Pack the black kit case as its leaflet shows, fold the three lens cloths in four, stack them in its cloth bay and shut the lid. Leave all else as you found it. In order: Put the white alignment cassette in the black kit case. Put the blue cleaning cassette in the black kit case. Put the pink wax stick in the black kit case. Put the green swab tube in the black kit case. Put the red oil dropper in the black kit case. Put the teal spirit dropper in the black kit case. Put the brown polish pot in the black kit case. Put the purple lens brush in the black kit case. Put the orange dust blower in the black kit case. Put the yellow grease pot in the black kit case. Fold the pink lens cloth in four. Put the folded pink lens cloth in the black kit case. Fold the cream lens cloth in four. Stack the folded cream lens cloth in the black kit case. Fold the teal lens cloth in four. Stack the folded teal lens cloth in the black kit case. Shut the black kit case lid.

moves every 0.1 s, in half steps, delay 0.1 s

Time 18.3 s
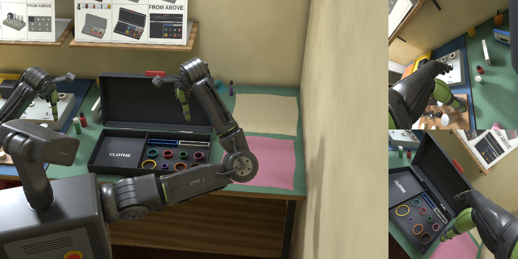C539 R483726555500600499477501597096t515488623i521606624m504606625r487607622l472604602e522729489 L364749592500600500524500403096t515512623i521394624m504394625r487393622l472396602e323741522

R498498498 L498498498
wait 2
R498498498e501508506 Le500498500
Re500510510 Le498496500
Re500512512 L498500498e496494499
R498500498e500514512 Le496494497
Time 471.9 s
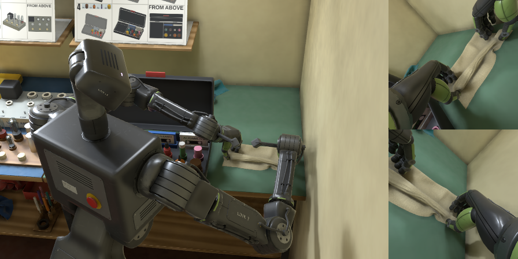C539 R565780544503600509523490597026t515525624i521566625m504566625r488567622l472568609e540751445 L522778559507599508437511423028t515477624i521433625m504434625r487433621l473431610e435715568

R497502495t500493501i500503500m500503500r500503500l500503500 L496502489t501505501i500498500m500498500r500498500l500497500
R497502495i500502500 L496502487t501504501
R497500495t500494501i500503500m500503500r500503500l501502500 L496502485t501505501i500498500m500498500r500498500l500498500
R497502493t500495501 L496502487
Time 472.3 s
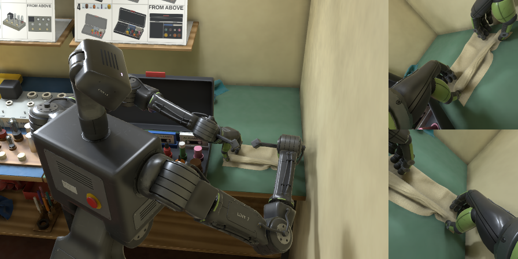C539 R565780544503600509523490597032t515522624i521569625m504569625r488570622l472572609e540751445 L522778557507599508437511423031t515477624i521431625m504431625r487431622l473428610e435716567

R497502493i500501500m500501500 L496502487
Rt500496501l500501500 L496502489
Rt500496501
L499502496
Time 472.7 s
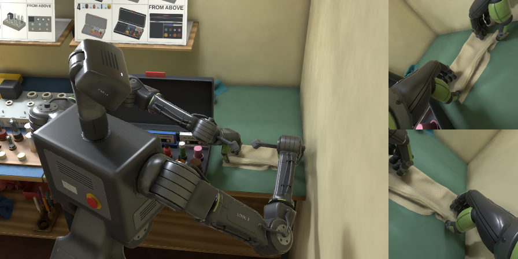C539 R565780543503600509523490597034t515522624i521570625m504571625r488571622l473573609e540751444 L521778555507599508437511423033t515478624i521430625m504430625r487429622l472427610e435716567

Lt502504500
Rt500496500
L497502495t502503500
Rt499497500 L495502495t502502501
R496500497 L495500493t501498500i500501500m500501500r500505500l500505500
Rt499497501 L493500493t500493499i500503499m500502499
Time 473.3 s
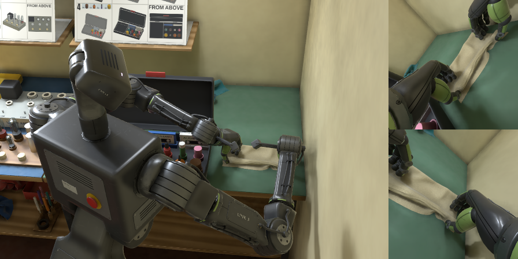C539 R565780543503600509523491597033t515522624i521570625m504571625r488571622l473573609e540751444 L521778555507599508437511423032t515477624i521430625m504430625r487430622l472428610e435716567

R498502498 L491502491t500492498i500504499m500503499r500505500l500505500
L491500491t500502500i500499500m500499500r500496500l500496500
Rt499497501 L493500493t500506502
R498500498 L495500493t500508502i500497501
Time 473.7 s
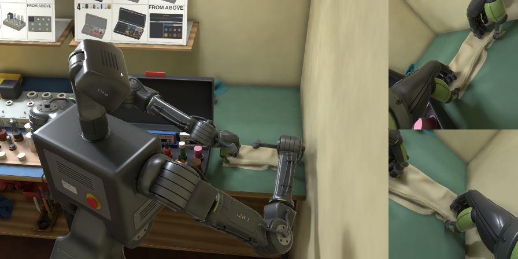C539 R565780543503600509523491597033t515523625i521570625m504571625r488571622l473573609e540751444 L520778553507599508437511423025t515472623i521432625m504431625r487432622l472430610e435717567

Rt499497500 L495500493t500507502
Rt499497500 L495502495t500507501
L495502495t500508501
hold
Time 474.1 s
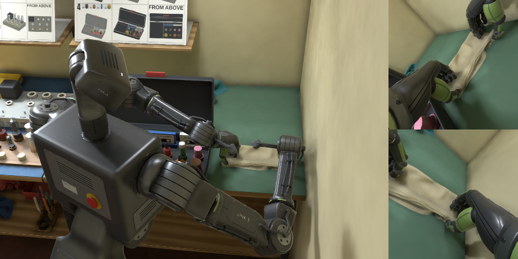C539 R565780543503600509523491597032t515523625i521570625m504571625r488571622l473573609e540751444 L520778552507599508437511423029t515474624i521430625m504430625r487429622l472427610e435717567

Lt500508501
hold
L496502499t500508501m500499500
L496500499t500508501
R498498500500498500500i500501500m500501500l500501500 L496496499500502502500t500509501i500499500m500498500r500499500l500499500
R496494499t498496500 L496490499t500509501i500498500r500498500l500498500
R496488499498498500500r500501500 L498480500498504502500t499507500
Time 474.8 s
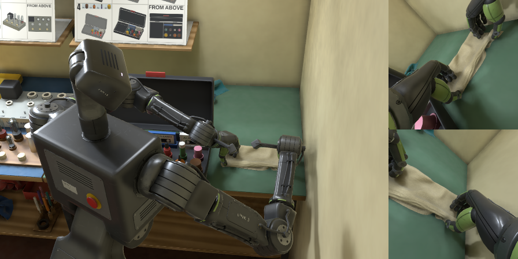C539 R565780543503600509522491597033t515523625i521570625m504571625r488571622l473573609e540751444 L519778552506599508436510424035t516479625i521429625m504429625r487429622l472427610e435716567

R496482501t499498500i500501500m500501500l500501500 L498470502498506502500t500502500i500497500m500498500r500497500l500497500
R498478502498500502500t501500500i500501500m500501500r500502500l500502500 L498466502498508502500t500497499m500498500
R496480501t501501500i500502500m500501500 L497470504498512502500t500497499i500497500m500496500r500497500l500496499
R498478502498498502500m500501500 L497474506498518502500m500498500l500498499
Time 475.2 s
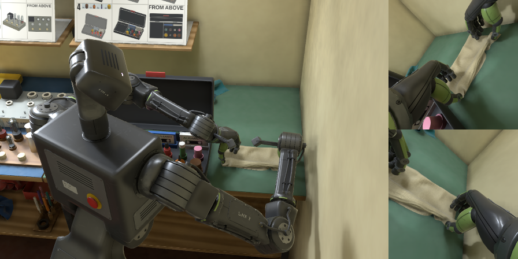C539 R564777543502600507522492597037t514519625i521572625m504572625r488572622l473574609e541750445 L519773552505600506433508426043t515485625i521426625m504427625r487426622l472424610e434714569

R496478499t501500500m500502500r500502500l500501500 L495480505498526502500t500502500i500496500m500496500r500496500l500496500
R496478497498498500500m500501500r500501500 L495482505498530502500t500501500i500498500m500499500r500498500l500498500e475478518
R495476495498496500500t500499500i500502500m500502500r500502500l500502500 L497484506498532502500t500504500i500496500m500496500r500496500l500496500
R491472491498496502500i500501500m500501500r500500499l500501500 L497486506498532502500t500501500i500499500m500499500r500499500l500499500
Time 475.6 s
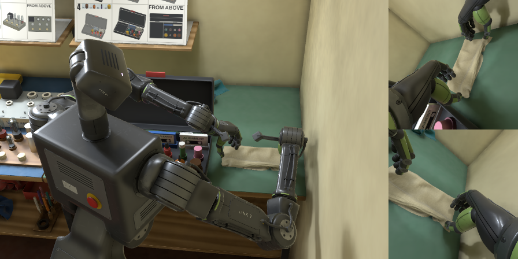C539 R564773543501600506521494598039t515520625i521573625m504574625r487574622l473576609e542748446 L519769553504600504421506439046t515484624i521423625m504423625r487422622l472420609e430710572

R488468484496494501500t500498500i500503500m500502500r500502500l500503500 L497488506500534500500t500504500i500496500m500495500r500496500l500496500
R487464478496492499500t500499500i500501500m500501500r500501500l500501500 L495488507500534500500t500501500i500499500m500499500r500499500l500499500
R486462473496492499500t500497500i500503500m500503500r500503500l500503500 L495492505498532502500t500504500i500496500m500496500r500496500l500497500
R484462471496492501500t500499500i499500500m500501500r500501500l500500499 L497496504498532502500t500501500i500499500m500499500r500499500l500499500
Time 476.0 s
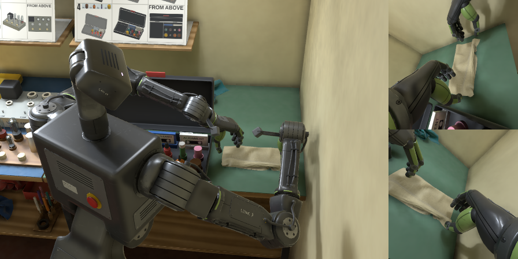C539 R562767540501600503516496599042t515519625i521576625m504575625r487576622l472578609e544745445 L519767554503600502408504461052t515487624i521420625m504419625r487419622l472417609e425707575

R485462469496490501500t500497500i500502500m500502500r500503500l500502500 L497498504500534500500t500503500i500497500m500497500r500497500l500497500
R485466467496490501500r500502500 L495502503500534500500t500501500i500499500m500499500r500499500l501499500e491492505
R486472463498492500500 L495504503500532500500t500503500i500497500m500497500r500497500l501498500
R484476461498492500500 L495504503500532500500t500501500i500499500m500499500r500499500l501500500
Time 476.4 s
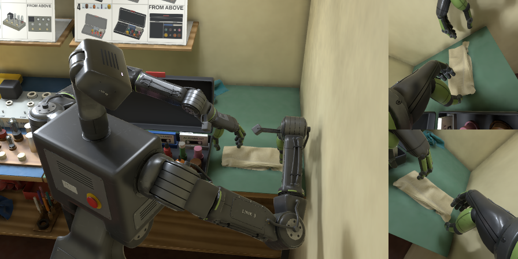C539 R560760533500600501509499600046t515516625i521577625m504577625r487578622l472580609e547742441 L519767555503600501401503484057t515489624i521417625m504417625r487417622l472414609e422705576

R484478463498492500500 L497504504500530500500t500502500i500498500m500498500r500498500l500498500
R485482465500494500500 L497502504500528500500
R490486472500496502500 L498500502500522500500
R493490483 L498500502500514500500
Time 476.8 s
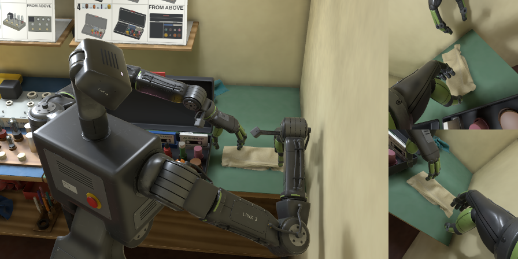C539 R557756525500600500504500600047t515515625i521578625m504578625r487579622l472581609e548740435 L518768556502600500400502507060t515491624i521415625m504415625r487415622l473412609e421705577

R495494491500498500500 L496500499500508500500
hold
hold
hold
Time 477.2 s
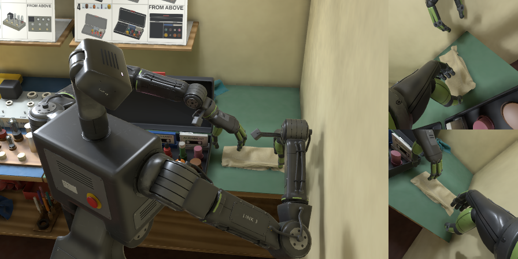C539 R556754523500600500503500600047t515515625i521578625m504578625r487579622l472581609e548739432 L518768556502600500401502514061t515491624i521415625m504415625r487415622l473412609e421706577

L498502500
L498506500
L496512501500500502500
L493516503l500501500
L493522503501500504500e507502497
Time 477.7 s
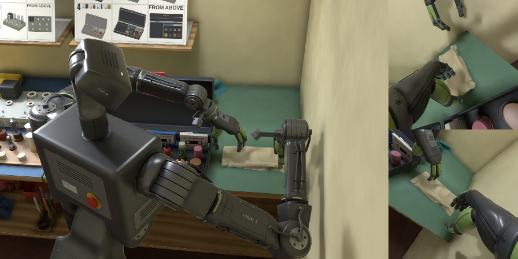C539 R556755523500600500503500600047t515515625i521578625m504578625r487579622l472581609e548739432 L518770556501600500401501514061t515491624i521415625m504415625r487415622l473412609e421707577

L493526503501500504500
L495524503499500504500
L495520503499500504500i500501500m500501500
L496514501
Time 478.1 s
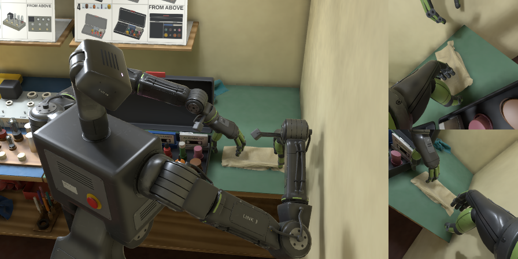C539 R556755523499600500503500600047t515515625i521578625m504578625r487579622l472581609e548740432 L517775557498600500401498514061t515491624i521415625m504415625r487415622l473413609e422708576

L496508499
hold
L498498500
hold
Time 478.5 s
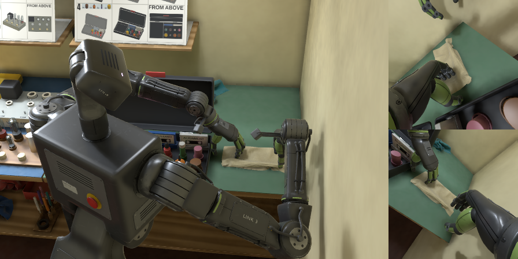C539 R556754523500600500503500600047t515515625i521578625m504578625r487579622l472581609e548740432 L517778558497600500401497514060t515491624i521416625m504416625r487415622l473413609e423710576

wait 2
L496500499
L496504499
hold
L498502500
L500502498
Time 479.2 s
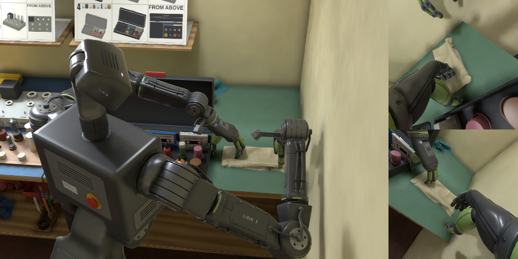C539 R556755523500600500503500600047t515515625i521578625m504578625r487579622l472581609e548740432 L517779558497600500401497514060t515491624i521416625m504416625r487415622l473413609e422710576

L504502499m501499500
L506502499i500499500
L506502499
L507502497m500498501
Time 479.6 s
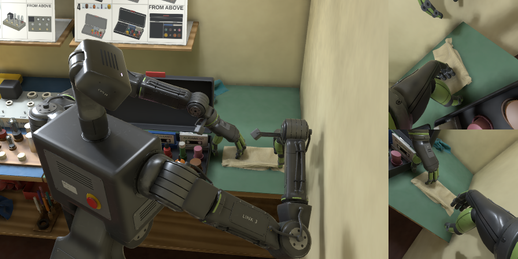C539 R556754523500600500503500600047t515515625i521578625m504578625r487579622l472581609e548740432 L518779558498600500401498514059t515491624i521417625m504417625r487415622l473413609e424711575

L507502497i500498500
L504502499i500497500
L504502499
L500502498500498498500m499497501
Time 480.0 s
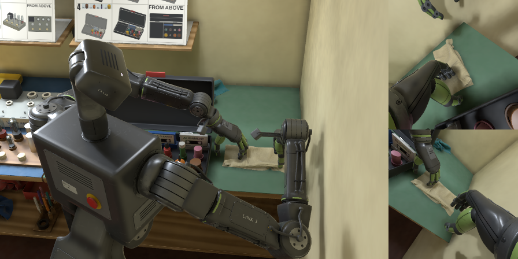C539 R556754523500600500503500600047t515515625i521578625m504578625r487579622l472581609e548740433 L520779557498600500401498514059t515491624i521416625m504417625r487415622l473413609e425711574

L498502498499498496500i499499500m499496501
L494502499499500494500
L494502501499500494500i500501500m500496501
hold
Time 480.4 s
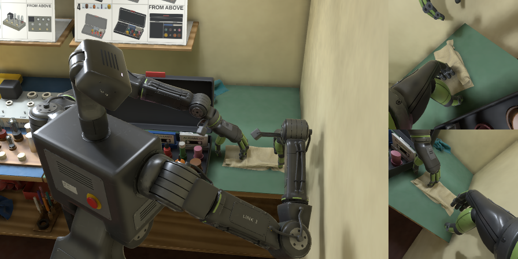C539 R556755523500600500503500600047t515515625i521578625m504578625r487579622l472581609e548740433 L520779557501600500401501513061t515491624i521415625m504416625r487415622l473413609e424712574

L498502500
Lt500499500
L496502499
Lm500499500
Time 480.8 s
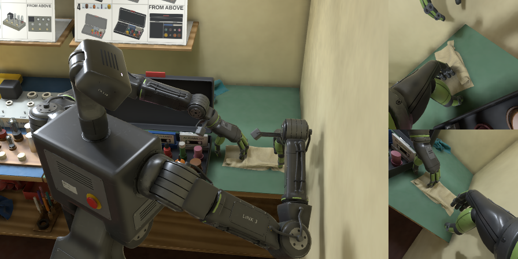C539 R556754523500600500503500600047t515515625i521578625m504578625r487579622l472581609e548740433 L521779557502600499401502513062t515492624i521415625m504414626r487415622l473413609e424712575

hold
Rt500501500i500499500m500499500r500499500l500499500
R497502508 Lt500498500
R497506520498502500500t500505500i500495500m500495500r500495500l500496500 Lm500500499
R496516540498504500500t501509499m500498500r500495500l500496500
R495524556496506499500t500505500i500496500m500496500 Lm500501500
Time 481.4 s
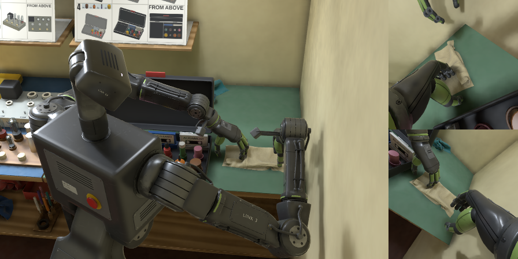C539 R556756526500600499504501600042t515518625i521575625m504575625r487576622l472578609e548740435 L520779557502600499401502513061t515491624i521415625m504414625r487415622l473413609e423712575

R495532570496508499500t500504500i500495500m500495500r500495500l500496500
R496538576496508499500t500503500i500495500r500495500l500496500
R496546574498508500500t500504500i500495500m500495500r500495500l500496500 Lt501497501m500501500
R495552568498508498500t500504500i500495500m500495500r500495500l500495500
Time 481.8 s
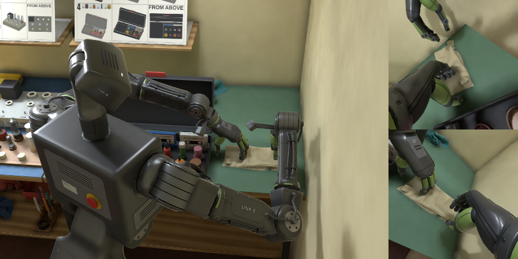C539 R556764541499600496509504600030t515524624i521569625m504570625r487570622l472573609e546743448 L520779557502600499401502513061t515491624i521415625m504415625r487415622l473413609e424712575

R497554554498506498500t500504500i500496500m500495500r500496500l500495500
R498552540498504500500t500504499i500497499m500498499l500496500
R498542524t501512497i500493498m500497499
R498530512500502498500t500503500i500498500m500499500
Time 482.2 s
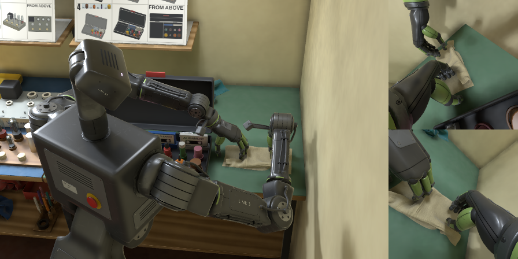C539 R556776552499600494513506599020t516529624i521564625m504565625r487566622l472568609e542746459 L520779557502600499401502513060t515491625i521415625m504416625r487415622l473413609e424712575

R499518504t500506499i500497500m500497500 L496500499t500498499
R498510500t499494501i500504501m500501500
Rm500501500 L498502500500500498500t500498499
Rt499495501
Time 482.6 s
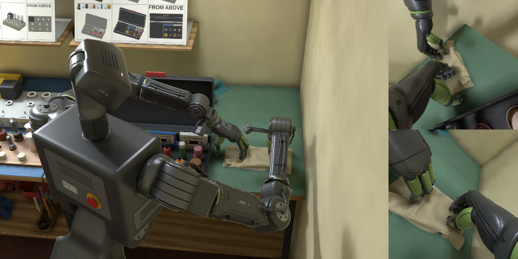C539 R556780553500600494513506599016t515533623i521563625m504564625r487565622l472568609e540747460 L520779557502600499401502513060t515490624i521415625m504416625r487415622l473413609e424712575

R498498500t500498501 Lt500498500
hold
hold
R498500500 L498500500502500502500
R498504500 L498498500501500506500
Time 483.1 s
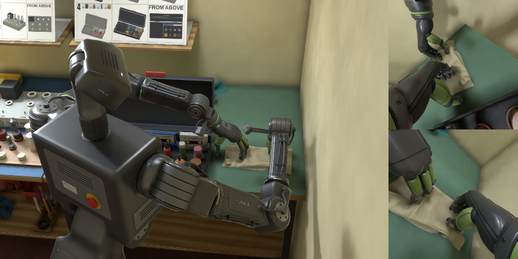C539 R556780553500600494513506599021t515529624i521565625m504564625r487565622l472568609e540747460 L520779557502600499401502513060t515490624i521415625m504416625r487415622l473413609e424712575

R498504498 L498500500501500506500t500499500
R496502497 L498500500501500506500t500501500
R498502500 Lt500502500
R498502502 L498502502
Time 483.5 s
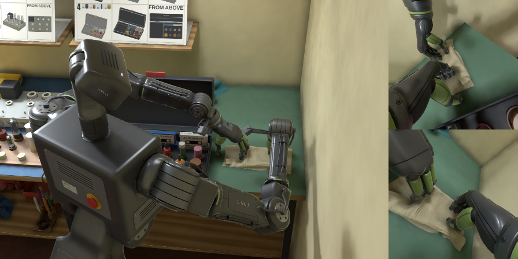C539 R556780553500600495513505599021t515529625i521565625m504564625r487565622l472568609e540748459 L521779557498600500401498513058t515489624i521415625m504416625r487415622l473413609e425711574

R497502504 L497502506500500502500
R499502504i500500501 L497502508
R499500506i500501501 L497502508m500499501
R499500508 L496502510
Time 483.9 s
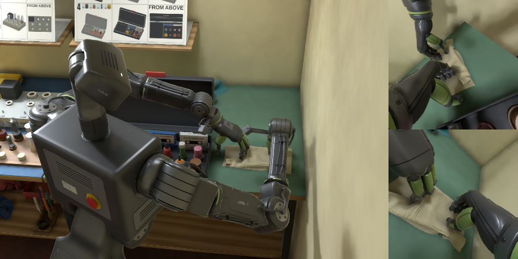C539 R556781553500600495513505599020t515529625i521563625m504564625r487565622l472568609e540748460 L521779558497600500401497514060t515491624i521416625m504416625r487415622l473413609e426711574

R499502508i500504501 L498502512
R499502508 L498502512
R499502508i500505501 L498502510
R498502510i500506501 L498502510
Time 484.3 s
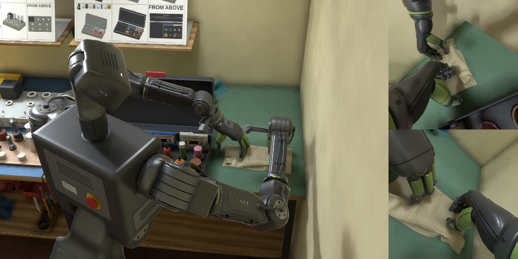C539 R556781555500600495513505599019t515529625i521561625m504564625r487565622l472568609e540747462 L521779559497600500401497514060t515491624i521416625m505416625r487415622l473413609e426712574

R500500510 L498502512
R500500510500500500500i500507502m500501501 L496502512
R499502508 L496502512m499498500
R499502508i500506501 L496502512
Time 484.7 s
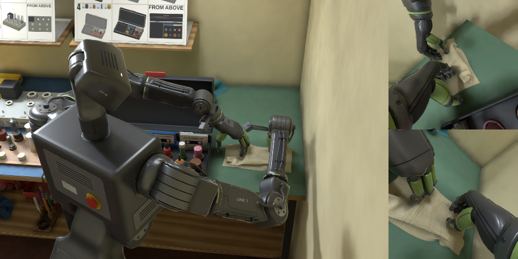C539 R557780557500600495513505599020t515529625i521563625m504564625r487565622l472568609e539747464 L521779561497600500401497514060t515491624i521416625m505416625r487415622l473413609e426712574

R499502508i501506501 L498502510
R499502508 L498500510m499499501
R499500506
R497500504 L497502506
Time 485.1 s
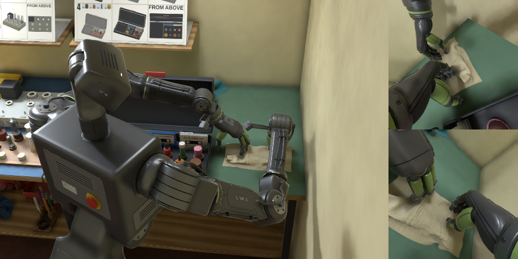C539 R557780559500600495513505599021t515529625i521565625m504564625r487565622l472568609e539746465 L521779563497600500401497514060t515491624i521416625m504415625r487415622l473413609e426712574

hold
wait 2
Rm501500500
R498498500i500503501 L496502501
R498494500m500501500 L496500501m499500500
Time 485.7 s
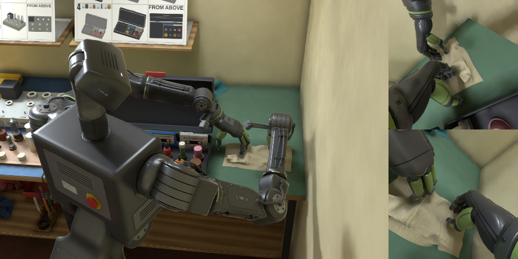C539 R557780559500600495513505599021t515529625i521566626m504565626r487565622l472568609e539746466 L522779564497600500401497514060t515491624i521416625m504415625r487415622l473413609e426712574

R496488499 L496498499500500500500
R496480499502500500500t500499500i500502500r500501500l500501500 L496494499500500498500
R496474497i500498499 L496492497
R497472493502500500500t500498500i500499499m500502500r500502500l500502500 L497490495500498498500
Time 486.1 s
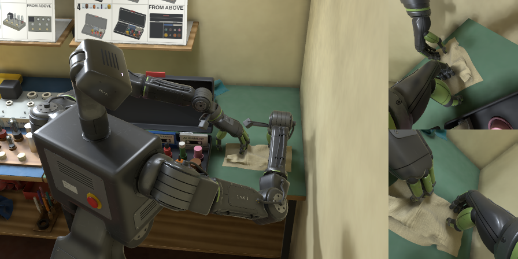C539 R557778559499600495513505599024t515529625i521569626m504565626r487566622l472568609e540746466 L521778564498600500401498514060t515491624i521416625m503415625r487415622l473413609e425712574

R498468486t500498500 L497490495m501500500
R498466475502498500500t500496500i500502500m500504500r500504500l500504500 L499490496501500496500
R497462465502496500500r500503500 L499494494
R497462455502496498500t500495500i500504500m500505500r500505500l501505500 L497496491498500498500
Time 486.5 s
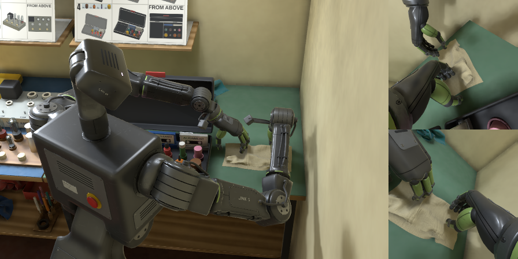C539 R556771556499600497512503599028t515526625i521568626m504568626r487569622l472571609e541745463 L522777563500600501401500513060t515491624i521416625m504415625r487415622l473413609e425711574

R498458447502494498500m500503500 L496498489498500498500
R497458443502494500500t500496500i500505500m500504500r500504500l500504500 L496498489
R497460441502494500500t500497500r500503500 L497500491500500498500
R498464439502494500500t500496500i500504500m500504500r500504500l500504500 L497502495
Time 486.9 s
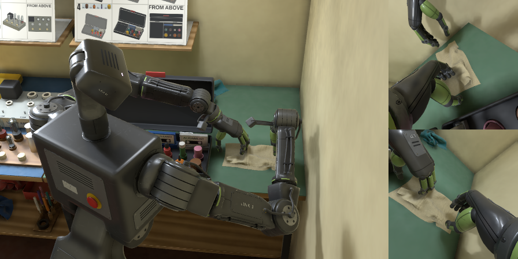C539 R557763544500600499509501600037t515521625i521573626m504573626r487574622l473576609e545744454 L521777561501600500401501513060t515491624i521416625m504415625r487415622l473413609e424712575

R498468437502494500500 L496504497
R498472437500496500500t500496500i500503500m500504500r500503500l500503500 L496506497
R497478443500496500500 L496506497
R496482451i500502500r500502500l500502500 L496504499
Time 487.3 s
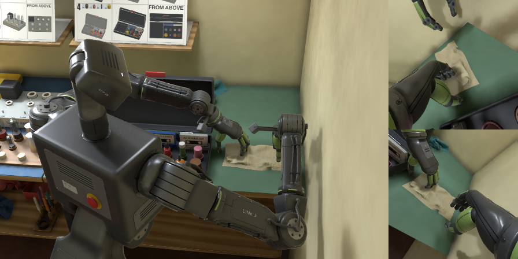C539 R557757531500600500505500600045t514517625i521577626m504577626r487577622l472579610e547742442 L521778560501600500401501513060t515491624i521416625m504415625r487415622l473413609e424712574

R497486465498498500500 L498502502
R498490477498498500500 L498502500
R498494489
hold
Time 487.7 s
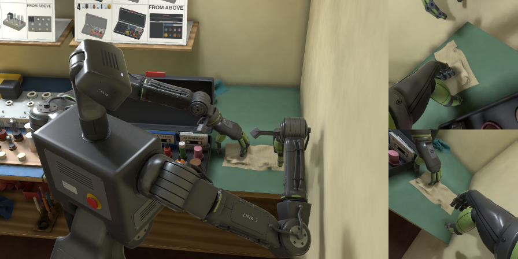C539 R556755524500600500503500600047t514516625i521578626m504578626r487579622l472581610e548740434 L521779560502600500401502513060t515491624i521416625m504416625r487415622l473413609e424713574

hold
hold
L496500499
L496502499
hold
Lt500500501
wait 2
L498504500
hold
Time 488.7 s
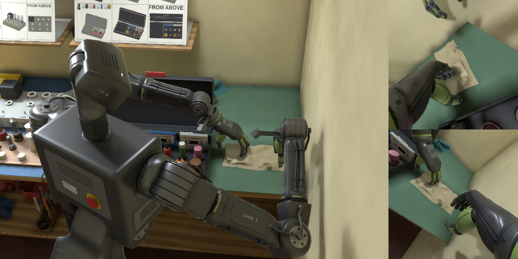C539 R556755524500600500503500600047t514516625i521578626m504578626r487579622l472581610e548740434 L521779560501600500401501513060t515490625i521416625m504415625r487415622l473413609e424713574

hold
Lt499500500
Lt500499499i500502500m500502500r500502500l500502500
Lt500498500m500501500r500506500l500506500
L498502500t500493500i500505500m500503500r500507500l500506500
L500502500t500489500i500506500m500504500r500506500l500505500
L500502498500500498500t500492500i500504500m500503500
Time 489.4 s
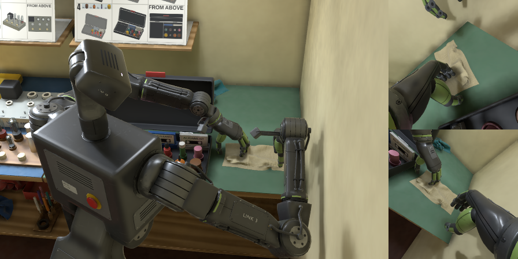C539 R556755524500600500503500600047t514516625i521578626m504578626r487579622l472581610e548740434 L522779560501600500401501513059t515491625i521418625m504416625r487420622l473418609e424713574

L502502498t500489499i500505500m500504500r500503500l500503500
L502500498t500492499i500503500r500503500l500503500
Lt500489499i500505500m500504500r500504500l500503500
L502500498t500494500m500504500r500505500l500505500
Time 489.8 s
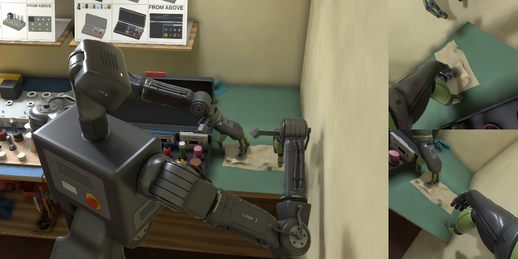C539 R556755524500600500503500600047t514516625i521578626m504578626r487579622l472581610e548740434 L522779561501600500401501513046t515484624i521424625m504421625r487424622l473422609e425713574

L500500498t500502500i500498500m500501500r500497500l500497500
L500500498t500503500i500497500m500501500r500497500l500497500
L500502498t500503500i500498500
L500500498t500501500r500503500l500503500
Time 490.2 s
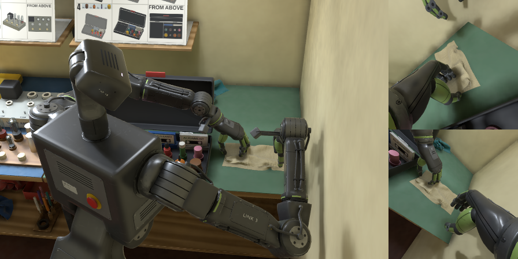C539 R556755524500600500503500600047t514516625i521578626m504578626r487579622l472581610e548740434 L523779560502600500401502513043t515482624i521424625m504424625r487424622l472422609e425713574

L500500498t500495500i500503500m500501500r500506500l500506500
L500502498t501490499i500505500m500502500
L502502498t501487498i500506499
L502500498t501487498i500505499m500502499l500502500
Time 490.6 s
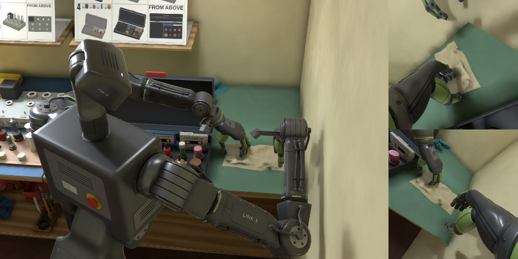C539 R556755524500600500503500600047t514516625i521578626m504578626r487579622l472581610e548740434 L523779560502600500401502513042t515482624i521426625m504425625r487429622l472426609e426713573

Lt501491498i500505499m500503499r500502500l500503500
L500500500t500495500i500504500m500503500r500503500
Lt500498500l500503500
Lt500501501r500503500
